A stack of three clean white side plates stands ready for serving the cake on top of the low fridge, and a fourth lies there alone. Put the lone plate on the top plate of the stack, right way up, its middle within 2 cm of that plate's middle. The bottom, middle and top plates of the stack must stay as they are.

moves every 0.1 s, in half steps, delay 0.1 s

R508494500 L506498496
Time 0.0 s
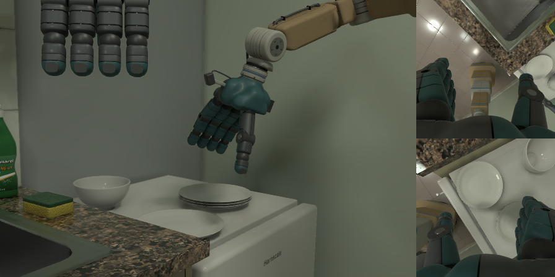C508 R511543504466594498460488591157t500404681i543593684m514593684r486593684l457593684e603449541 L468495389501600500486500599156t500597680i543407683m514407683r486407683l457407683e539458358

R510490498504494502500t500506500i500494500m500494500r500494500l500494500
R516486495508484502500t500511500i500489500m500489500r500489500l500489500
R518488493512474501500t500511500i500489500m500489500r500489500l500489500
R514492495514468501500t500510499i500489500m500489500r500489500l500489500
R510496498516464501500t500509499i500489500m500489500r500489500l500489500
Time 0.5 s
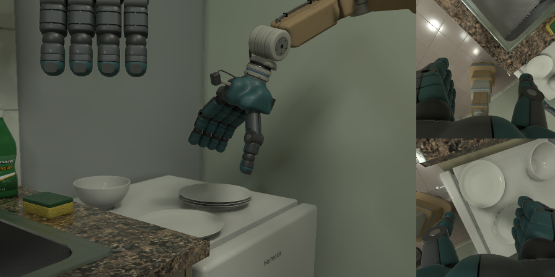C508 R513542503465594499442479578136t500417681i543578684m514578684r486578684l457578684e601443540 L468495389501600499486501599156t500597680i543407683m514407683r486407683l457407683e539458358

R508500498516460499500t500510499i500489499m500489499r500489499l500489499
R508500498516460499500t500510499i500490499m500490499r500490499l500490499
R506500498516460501500t500510500i500489500m500489500r500489500l500489500 L508496498
R506498496518460501500t500511500i500488500m500488500r500488500l500488500
R508498496518460499500t500511500i500488500m500488500r500488500l500488500
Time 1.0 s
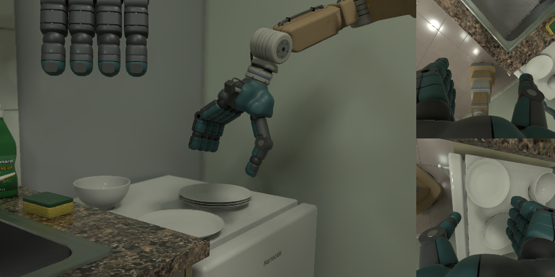C508 R513544502465594500419469549109t500429681i543563684m514563684r486563684l457563684e604452541 L468495389501600499486501599156t500597680i543407683m514407683r486407683l457407683e539458358

R506498496518460499500t500511500i500488500m500488500r500488500l500488500
R504500498518460499500t500511500i500488500m500488500r500488500l500488500
R504500496518460499500t500511500i500488500m500488500r500488500l500488500
R504500496518460499500t500511500i500488500m500488500r500488500l500488500
R504500496518460499500t500511500i500488500m500488500r500488500l500488500
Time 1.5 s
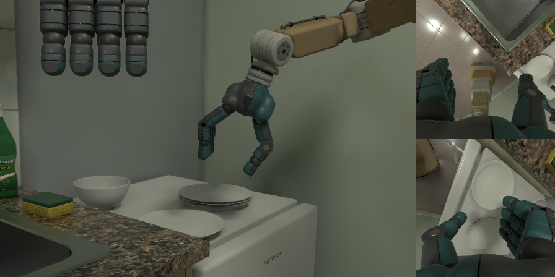C508 R513546501465594503406465504073t500445681i543543684m514543684r486543684l457543684e605462541 L468495389501600499486501599156t500597680i543407683m514407683r486407683l457407683e539458358

R504500494518460499500t500511500i500488500m500488500r500488500l500488500
R504498494518460499500t500512500i500488500m500488500r500488500l500488500
R502500494518458499500t500512500i500488500m500488500r500488500l500488500
R502500494518460499500t500512500i500495500m500495500r500495500l500495500
R502500494518460497500t500512500i500495500m500495500r500495500l500495500
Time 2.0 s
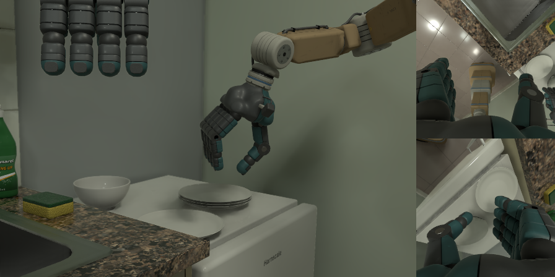C508 R513547499465593505413469461043t500459681i543528684m514528684r486528684l457528684e606471539 L468495389501600499486501599156t500597680i543407683m514407683r486407683l457407683e539458358

R502500494518460497500t500513500i500497500m500497500r500497500l500497500
R502500494518460497500t500503499
R502500494518460497500t500510497i500494499m500494499r500494499l500494499
R502500494518460497500t500505500i500499500m500499500r500499500l500499500
R500500494518460497500t500508498i500498499m500498499r500498499l500498499
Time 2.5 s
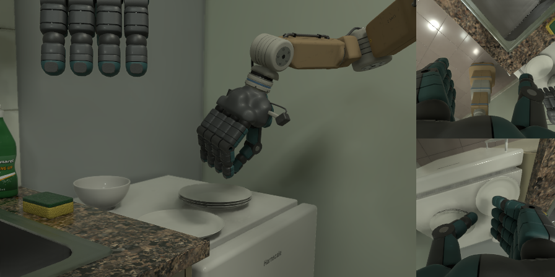C508 R512548498465593507435481426028t500470680i543524683m514524683r486524683l457524683e606480537 L468495389501600499486501599156t500597680i543407683m514407683r486407683l457407683e539458358

R500500492518460497500t500514496i500495498m500495498r500495498l500495498
R500500492518460497500t500501500i500501500m500501500r500501500l500501500
R500502492518460497500t500498502i500503501m500503501r500503501l500503501
R500502492518458495500
R500502492518458495500
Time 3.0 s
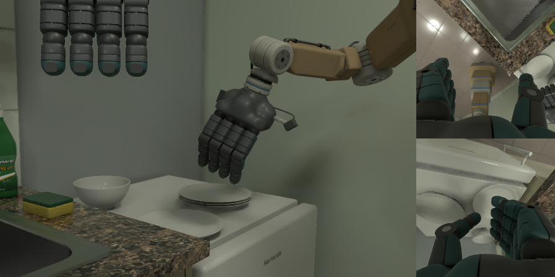C508 R511549496465593509465496406025t500474680i543524683m514524683r486524683l457524683e605490534 L468495389501600499486501599156t500597680i543407683m514407683r486407683l457407683e539458358

R500502492518460495500
R500502490518460495500t500499500
R500502490516460495500
R500504490516460493500
R500506490516460493500
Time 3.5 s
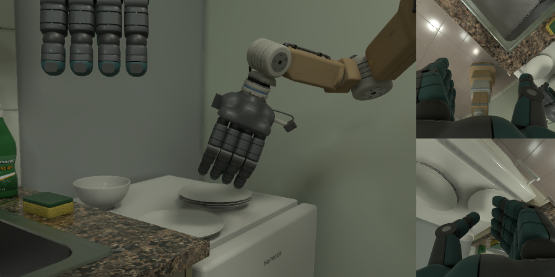C508 R510552494466594510508514401027t500472680i543525683m514525683r486525683l457525683e604499529 L468495389501600499486501599156t500597680i543407683m514407683r486407683l457407683e539458358

R499506488516460493500
R499506488516460493500
R499506488516458493500
R499508488516458493500
R499512488516460491500
